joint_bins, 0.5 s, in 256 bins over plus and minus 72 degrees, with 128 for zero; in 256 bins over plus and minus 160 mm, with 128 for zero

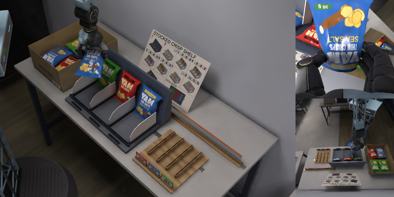R joints -15 46 11 126 -28 5 -105, 518 233 271, 3 11 -99, -90 43 2, 76, tips 0 -53 176, 30 47 178, 0 47 178, -30 45 178. Torso joints 871. Base. Camera 553 -1256 1472, 11 69 -72, 99 -16 0

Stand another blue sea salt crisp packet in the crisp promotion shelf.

157 132 120 137 94 75 113 123 128 128 128 128 128 128 128 128 128 128 128 128 129 128 128 128
